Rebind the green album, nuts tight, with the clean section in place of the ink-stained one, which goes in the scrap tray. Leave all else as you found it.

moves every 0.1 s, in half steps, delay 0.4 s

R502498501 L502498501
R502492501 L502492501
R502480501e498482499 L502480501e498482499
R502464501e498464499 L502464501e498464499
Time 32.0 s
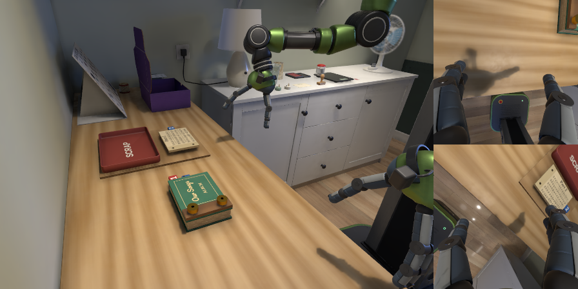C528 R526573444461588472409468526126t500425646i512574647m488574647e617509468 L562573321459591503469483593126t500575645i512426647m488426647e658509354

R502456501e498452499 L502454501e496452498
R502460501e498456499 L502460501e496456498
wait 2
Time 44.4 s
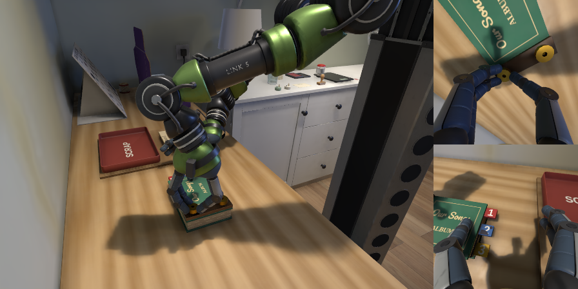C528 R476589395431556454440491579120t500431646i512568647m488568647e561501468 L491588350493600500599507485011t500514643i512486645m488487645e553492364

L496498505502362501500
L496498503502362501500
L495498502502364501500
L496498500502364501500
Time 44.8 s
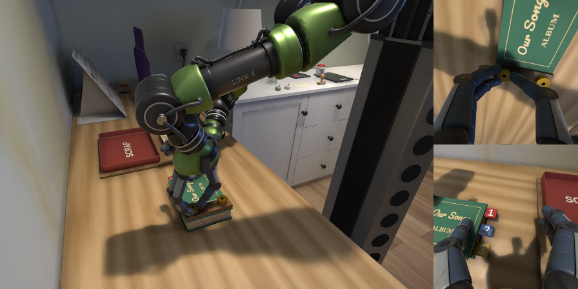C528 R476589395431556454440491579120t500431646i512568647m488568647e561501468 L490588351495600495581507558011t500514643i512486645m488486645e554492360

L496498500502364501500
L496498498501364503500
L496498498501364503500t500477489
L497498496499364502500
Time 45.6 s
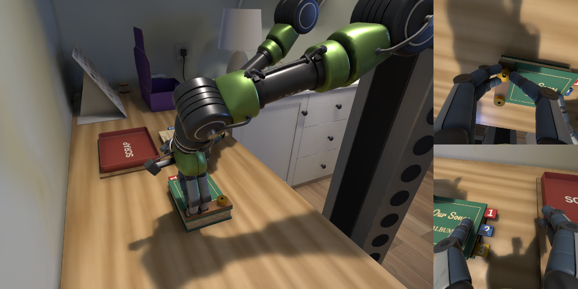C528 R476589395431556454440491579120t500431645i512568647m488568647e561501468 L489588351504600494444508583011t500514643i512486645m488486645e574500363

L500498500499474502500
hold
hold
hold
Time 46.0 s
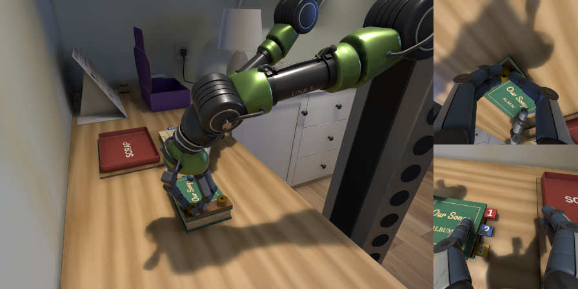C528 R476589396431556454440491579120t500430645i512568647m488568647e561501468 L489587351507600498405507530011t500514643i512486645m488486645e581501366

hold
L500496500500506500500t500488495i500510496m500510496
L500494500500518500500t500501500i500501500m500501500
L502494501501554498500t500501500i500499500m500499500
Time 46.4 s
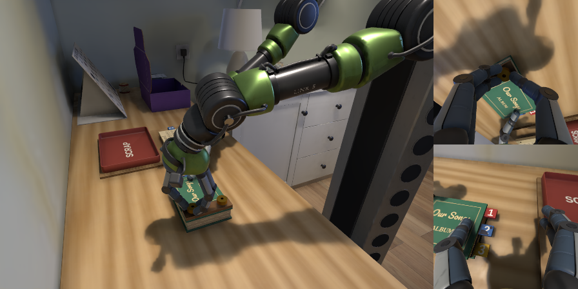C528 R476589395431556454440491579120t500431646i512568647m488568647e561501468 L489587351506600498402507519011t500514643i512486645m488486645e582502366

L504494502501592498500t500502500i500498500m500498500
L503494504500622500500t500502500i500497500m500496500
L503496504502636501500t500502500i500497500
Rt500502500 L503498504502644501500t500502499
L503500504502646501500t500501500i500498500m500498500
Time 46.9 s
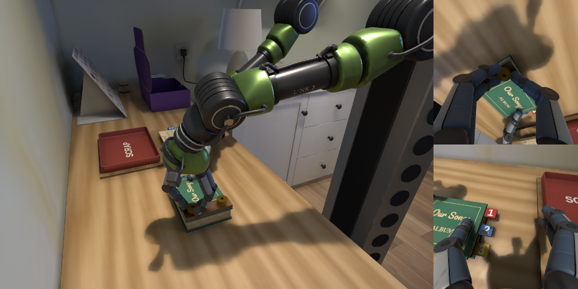C528 R476589395431556454440491579120t500431646i512568647m488568647e561501468 L489587351507600498405507529015t500517644i512484646m488485646e581502366

L502498501503646499500t500502500i500498500m500497500
L504498502503646499500t500503501i500497500
L504498500501644498500t500503501m500497500
L504498500501644498500t500503501m500498501
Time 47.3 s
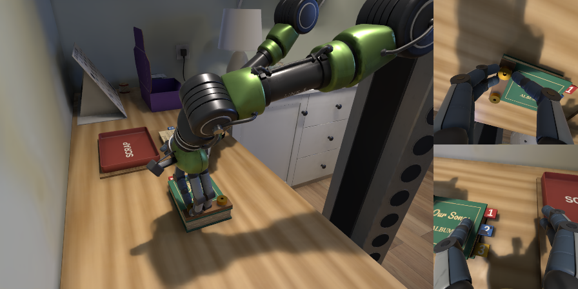C528 R476589395431556454440491579120t500431646i512568647m488568647e561501468 L490587351504600493447508584020t500519644i512481646m488482646e574500363

Rt500502501 L504498500501644498500t500502501m500498501
L504498500501646498500
L504500497501646498500
Rt500502502 L501500498501644498500
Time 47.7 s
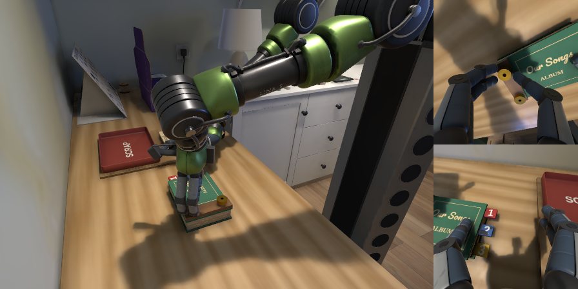C528 R476589395431556454440491579120t500431645i512568647m488568647e561501468 L490587351498600493526508596026t500522644i512478646m488479646e563496360

L501500498499644497500
L501498498499644497500
L502498496498646499500
L500498496498646499500
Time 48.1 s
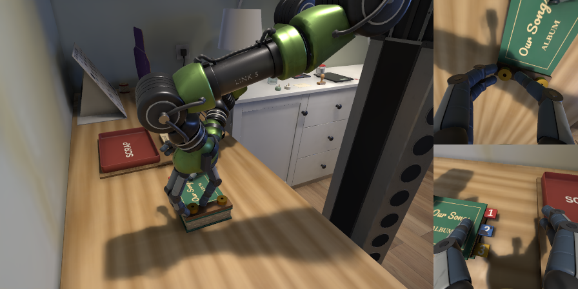C528 R476589395431556454440491579120t500431645i512568647m488568647e561501468 L490586351493600497588508547029t500524645i512478646m488477647e555492361

L500500496498646499500
L499500497498644499500
Rt500502500 L501500498498644499500
L499500497498644499500
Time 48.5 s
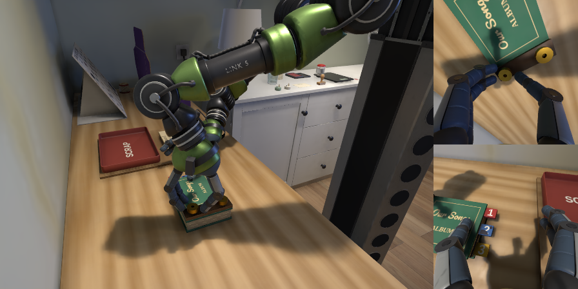C528 R476589395431556454440491579120t500431646i512568647m488568647e561501468 L490586351493600503594508468029t500524645i512478646m488477647e555492364

L499500497498646499500
L498500499499646502500
L500500500499646502500
L499500502499642502500
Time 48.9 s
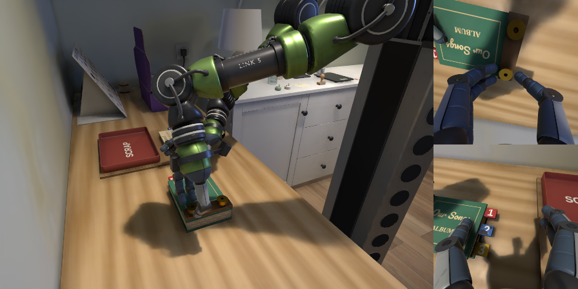C528 R476589395431556454440491579120t500431646i512568647m488568647e561501468 L490586350497600507541508409029t500524645i512478646m488477647e564497368

L498500499499620502500
L496502498498592504500
R505518504 L497502496498558504500
hold
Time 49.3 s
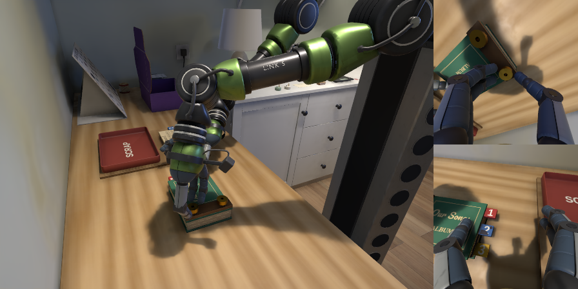C528 R476589395431556454440491579120t500431645i512568647m488568647e561501468 L489587350503600507461508408029t500524645i512478646m488477647e575500368

hold
hold
hold
hold
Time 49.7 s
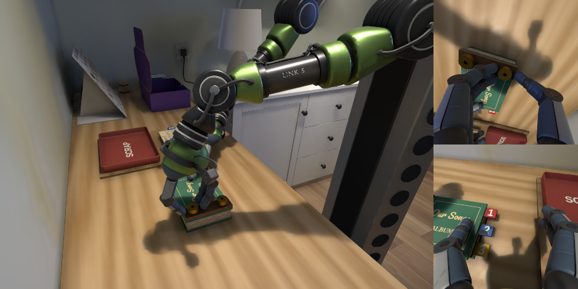C528 R476589395431556454440491579120t500431645i512568647m488568647e561501468 L489587350506600504417507445029t500524645i512478646m488477647e581502368

Rt500503501
hold
hold
L500502500
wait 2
Rt500503502
hold
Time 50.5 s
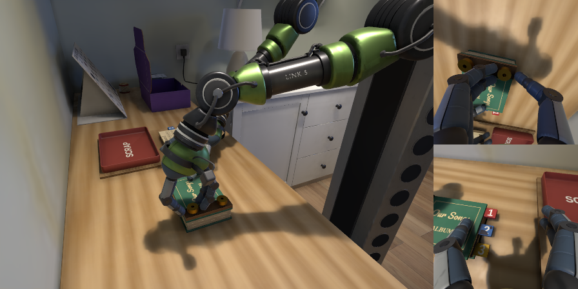C528 R476589395431556454440491579120t500431645i512568647m488568647e561501468 L489587350505600503414506449029t500524645i512478646m488477647e582502368

hold
L500500500501498498500t500493500i500506500m500507500
Rt500503501 L500500500501496498500t500498500i500500501m500501500
L500500500501494498500t500493498i500505499m500506498
L500500500500492500500t500495500i500504500m500505500
L501500498500480500500t500496500i500505500m500504500
L501500498500462500500t500497501i500499501m500503501
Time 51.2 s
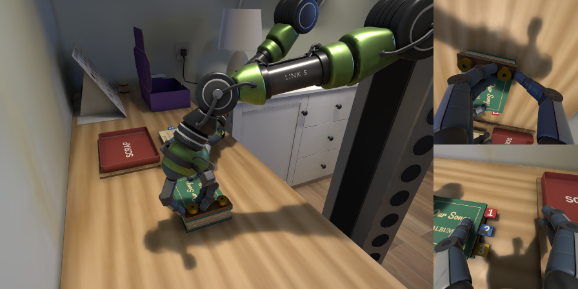C528 R476589395431556454440491579120t500431646i512568647m488568647e561501468 L489587350506600503414507449027t500523645i512478646m488478647e581502368

L503500499500428500500t500502500m500504500
Rt500503500 L503500499500396500500t500493497i500505498m500505498
L505500498500374500500t500487494i500511496m500509496
L504500497500362500500t500488495i500509497m500505497
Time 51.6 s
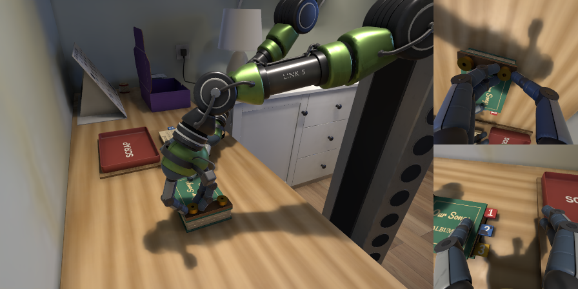C528 R476589395431556454440491579120t500431646i512568647m488568647e561501468 L489587350506600504417507444017t500517645i512482647m488484646e581502368

L505500498498358499500t500487495i500508497m500506497
L506498501498358499500t500486495i500509497m500507498
L506498501498358499500t500484494i500510497m500509497
Rt500503502 L505498503501358498500t500483493i500512496m500510497
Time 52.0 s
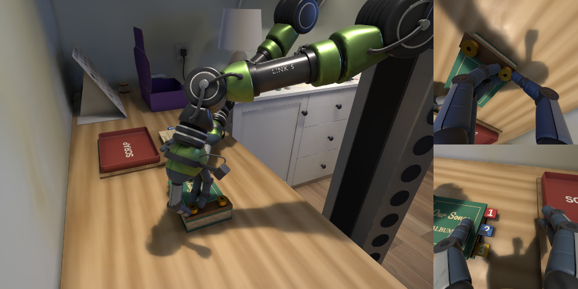C528 R476589395431556454440491579120t500431645i512568647m488568647e561501468 L489587350504600507453508412015t500517645i512484646m488486646e576501368

L505498504501358498500t500482492i500513495m500511495
Rt500503502 L505498504501358498500
L504498506501358498500
L503498508503358499500
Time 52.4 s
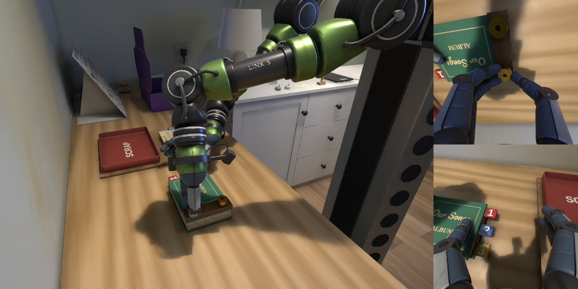C528 R476589395431556454440491579120t500431645i512568647m488568647e561501468 L490587350497600507530508405014t500516645i512484646m488486646e566497368

L501498507503358499500
L501498507503358499500
L498498508503358499500
L497498507502358501500
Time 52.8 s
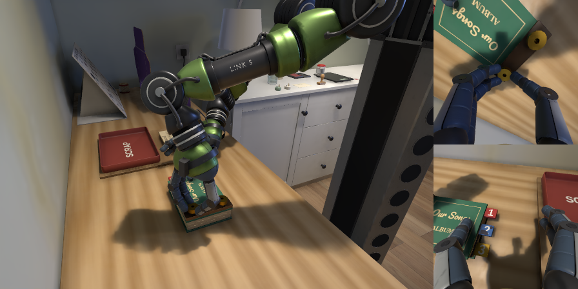C528 R476589395431556454440491579119t500431646i512568647m488568647e561501468 L490587350493600502589508455013t500515644i512484646m488486645e556493365

L497498507502358501500
L495498506504356502500
L493498506504356502500
L494498504502356501500
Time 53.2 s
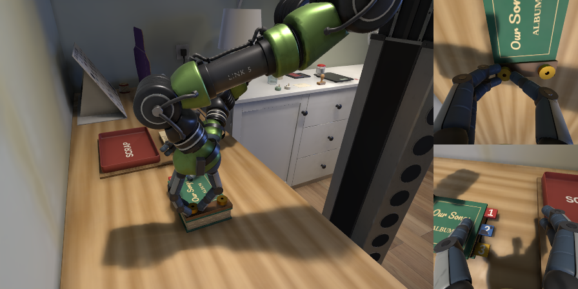C528 R476589395431556454440491579119t500431646i512568647m488568647e561501468 L491587350493600496594508533013t500515644i512484646m488486645e553491361

Rt500503500 L492498503501358503500
L493498501501358503500
L494498499501358503500
L495498497501358503500
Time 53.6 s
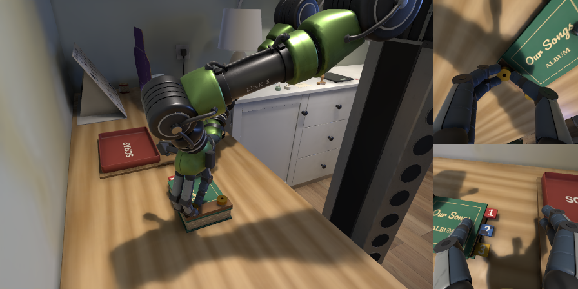C528 R476589395431556454440491579119t500431646i512568647m488568647e561501468 L490587351498600493542508590013t500515644i512483646m488486645e560494360

Rt500503501 L495498497501358503500
Rt500503502 L495498496499362502500
L495498496499384502500
L497498496500410504500
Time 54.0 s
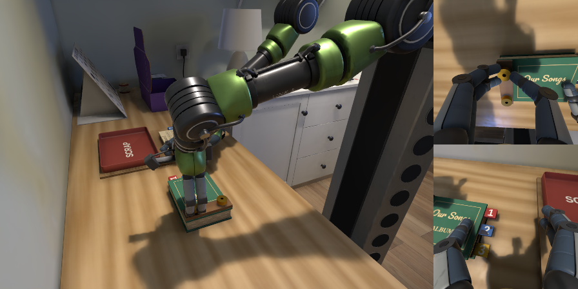C528 R476589395431556454440491579120t500431645i512568647m488568647e561501468 L490587351504600493464508593013t500515644i512483646m488486645e571499362

L496498498500446504500t500486495i500512496m500509497
L498498499t500485494i500514495m500511497
Lt500484493m500512496
Li500515494
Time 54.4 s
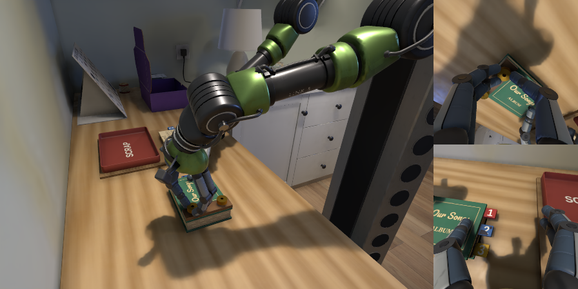C528 R476589395431556454440491579120t500430645i512568647m488568647e561501468 L489587351508600497410509542013t500515644i512483646m488486645e579501365

hold
hold
L501496498498506499500t500492497i500508498m500506498
L501494498498518499500t500501500i500501500m500501500
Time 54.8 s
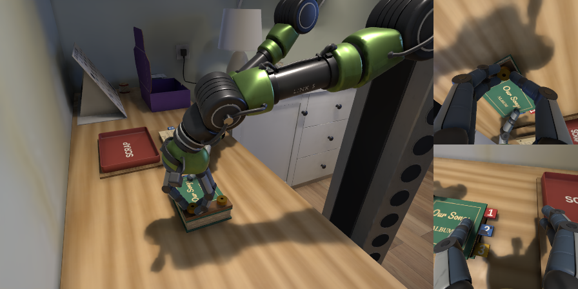C528 R476589395431556454440491579120t500431646i512568647m488568647e561501468 L489587351507600499402507519013t500514644i512483646m488486646e582502366

L501494498499554497500t500501500i500498500m500498500
L502494501501592498500t500502500i500497500m500497500
Rt500504501 L501496503500624500500t500503500i500496500m500496500
L503498504502638501500t500506500i500496500m500494500
L503498504502644501500t500507500m500494500
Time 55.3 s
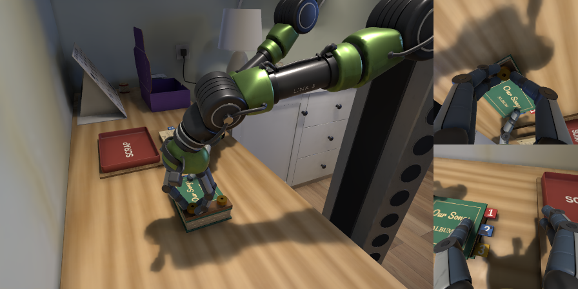C528 R476589395431556454440491579120t500431646i512568647m488568647e561501468 L489587351507600498403507522014t500515645i512482647m488485646e582502366

L503498504503646499500m500496500
R505518504 L504498502503646499500t500502500
L504498502503646499500
L504500502501646498500t500500501
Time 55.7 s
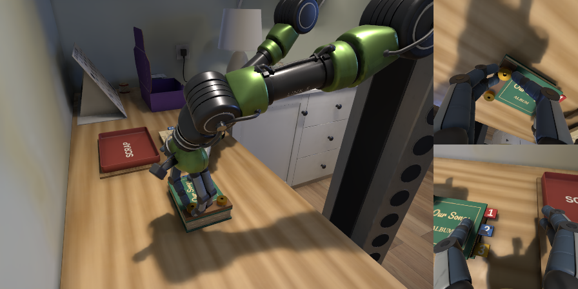C528 R476589395431556454440491579120t500431645i512568647m488568647e561501468 L489586351505600494431508572022t500519645i512479647m488481646e577500364

L504500500501646498500
L504498500501644498500
Rt500503502 L504498500501644498500
L503498499501644498500
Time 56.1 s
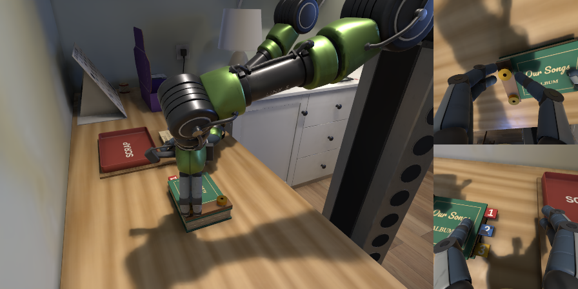C528 R476589395431556454440491579119t500431645i512568647m488568647e561501468 L490586351499600492506508600029t500524645i512477647m488477646e566497360

L501498498501644498500
Rt500503501 L502500496499644497500
L502500496499646497500
L502500496498646499500
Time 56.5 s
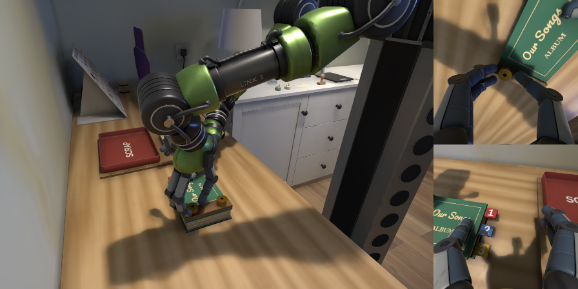C528 R476589395431556454440491579119t500431645i512568647m488568647e561501468 L490586351494600495577508564030t500524646i512477647m488477646e556493360

L502498496498646499500
L499498497498644499500
L499498497498644499500
L499500497498644499500
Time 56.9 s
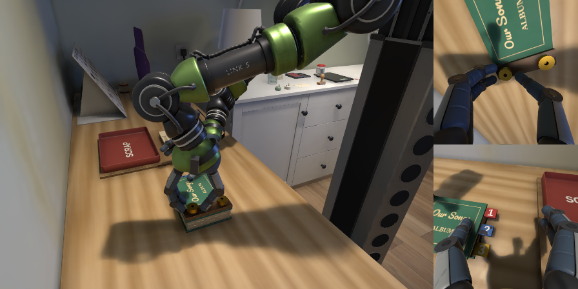C528 R476589395431556454440491579120t500431646i512568647m488568647e561501468 L490586350492600501599508488030t500524646i512477647m488477646e554492363

L499500497498646499500
L498500499498646499500
L498500499498646499500
Rt500503500 L497500501499644502500
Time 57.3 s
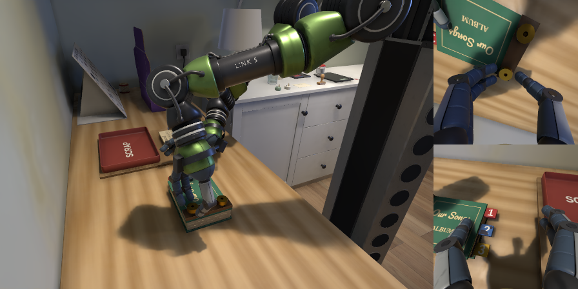C528 R476589395431556454440491579120t500431646i512568647m488568647e561501468 L490586350495600506559508420030t500524646i512477647m488477646e561496367

L498502499499642502500
L498502499499620502500
Rt500503501 L498502499498594504500
L498502499498558504500
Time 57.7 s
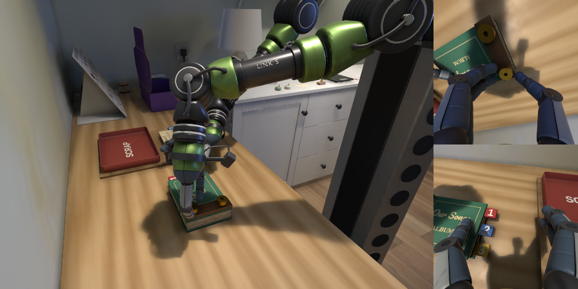C528 R476589395431556454440491579120t500431646i512568647m488568647e561501468 L489586350502600508481508402030t500524646i512477647m488477646e572500368

L500502500
Rt500503502
hold
hold
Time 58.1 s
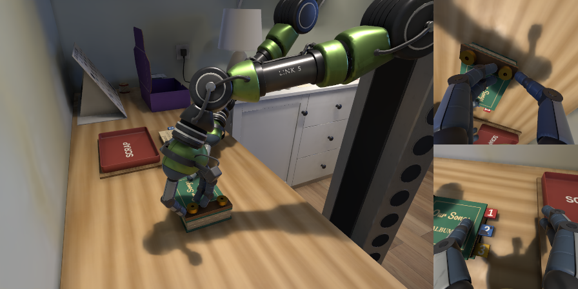C528 R476589395431556454440491579120t500431645i512568647m488568647e560500468 L489586350506600505422508438030t500524646i512477647m488477646e580501368

hold
L501502498501498498500t500492500i500507500m500507500
L501504498503496499500t500497499i500501500m500501500
L501504498502494501500t500491497i500506498m500506498
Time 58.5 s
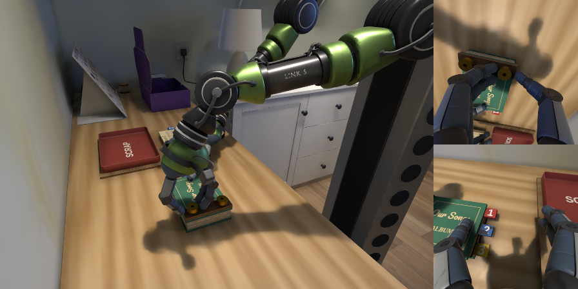C528 R476589395431556454440491579120t500431646i512568647m488568647e561500468 L489587350506600503414507449030t500524646i512477647m488477646e581502368

L500502500500492500500t500494500i500505500m500505500
L500500500500480500500t500496500i500504500m500504500
L503500499500462500500t500503501i500498501
L504502500500428500500t500498499i500502499
L505502498500396500500t500490496i500508497m500506498
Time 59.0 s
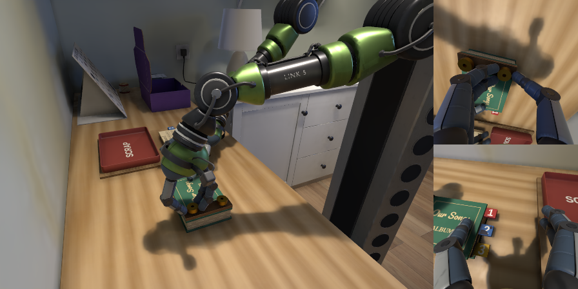C528 R476589395431556454440491579120t500431646i512568647m488568647e561501468 L489587350506600504416507447019t500518644i512481646m488482646e581502368

L504500497500372500500t500485494i500511496m500509496
L504500497498362499500t500487495i500508497m500507497
L504498500498358499500t500487495i500507498m500507498
L506498501498358499500t500486494i500509497m500508497
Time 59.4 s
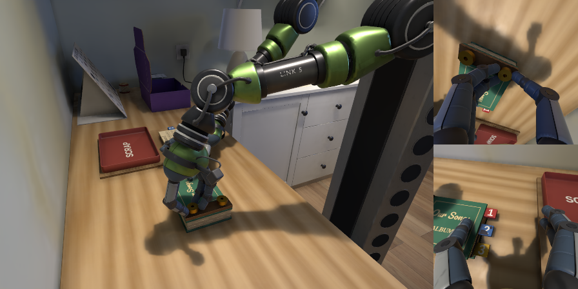C528 R476589395431556454440491579120t500431646i512568647m488568647e561500468 L489587350505600506432508427018t500518645i512482646m488484646e580501368

L506498501501358498500t500484493i500510496m500509496
L505498503501358498500t500482493i500512496m500510496
L505498504501358498500
L505498504501358498500t500483493
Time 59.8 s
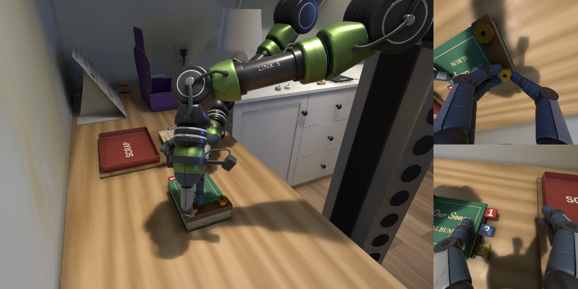C528 R476589395431556454440491579120t500431646i512568647m488568647e561501468 L490587350499600508501508400013t500516644i512485645m488486645e571499368

L504498506501358498500i500512495
L502498505504358497500
L501498507504358497500
L499498506503358499500
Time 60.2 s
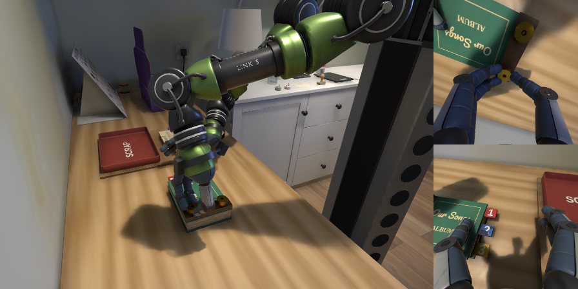C528 R476589395431556454440491579119t500431646i512568647m488568647e561501468 L490587350493600505572508431012t500515644i512485646m488487645e561495367

L499498506501358498500
L499498506503358499500
Rt500503500 L497498505502358501500
L496498505502358501500
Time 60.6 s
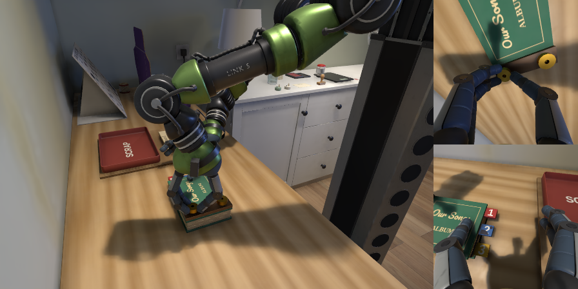C528 R476589395431556454440491579119t500431646i512568647m488568647e561501468 L490587350492600499600508504012t500515644i512486645m488486645e554492363

L496498503502358501500
L495498502502358501500
L495498502502358501500
Rt500503502 L496498500502358501500
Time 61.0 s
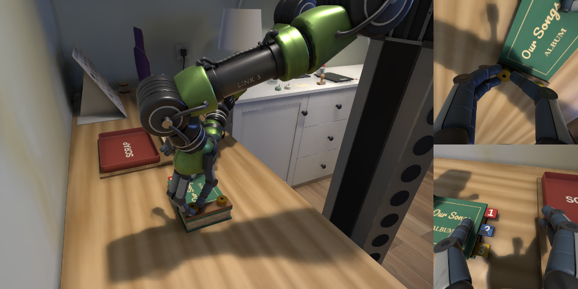C528 R476589395431556454440491579119t500431645i512568647m488568647e561501468 L490587351495600494567508574012t500515644i512485645m488486645e556492360

L496498500502358501500
Rt500503502 L496498498500358500500
L496498498499358502500
L497498496499362502500
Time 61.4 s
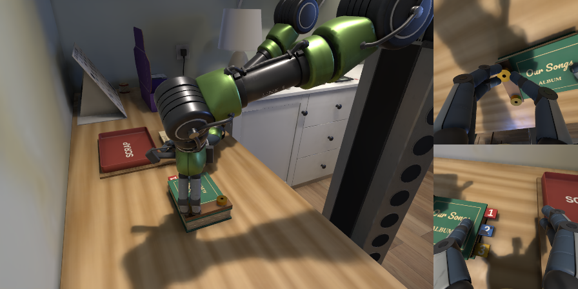C528 R476589395431556454440491579119t500431645i512568647m488568647e561501468 L490587351501600492493508599012t500515644i512485645m488486645e565497360

L499498497500382504500
L498498499500410504500
L498498499501446503500
hold
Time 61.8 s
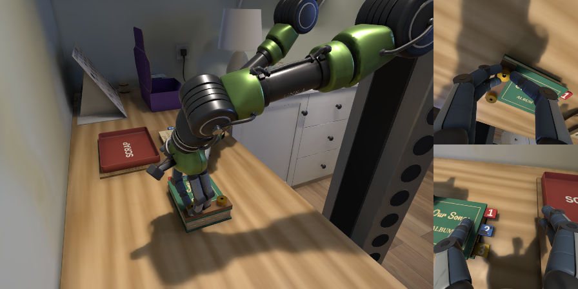C528 R476589395431556454440491579120t500431645i512568647m488568647e561501468 L489587351507600495424509564012t500515644i512485645m488486645e575500364

hold
hold
hold
hold
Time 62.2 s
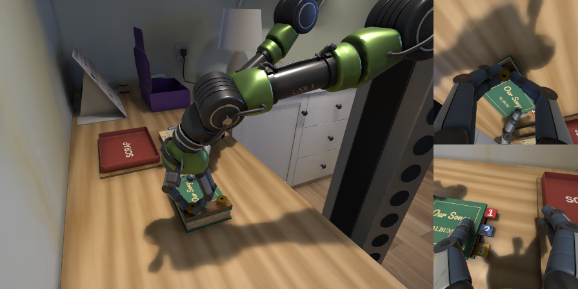C528 R476589395431556454440491579120t500431646i512568647m488568647e561501468 L489587351507600499403507521012t500514644i512485646m488486645e581502366

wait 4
L500494500500506500500t500492497i500507498m500506498
L500492500500516500500t500501500i500501500m500501500
L502492501500552500500t500502500i500499500m500499500
L502494501500592500500t500502500i500498500m500497500
L503494504500622500500t500503500i500497500m500496500
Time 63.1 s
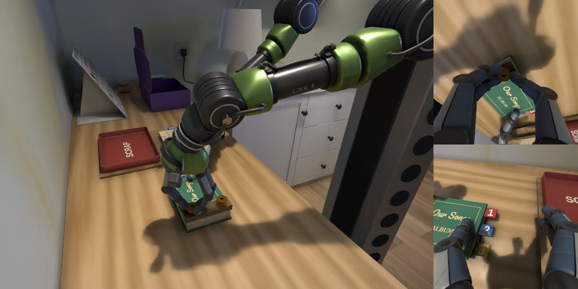C528 R476589395431556454440491579120t500431646i512568647m488568647e561501468 L489587351507600499402507520012t500514644i512485646m488486646e581502366

L503498504500638500500t500505500i500495500m500494500
L503498504502644501500t500506500m500494500
L503500504502646501500m500496500
L504500502503646499500i500498500
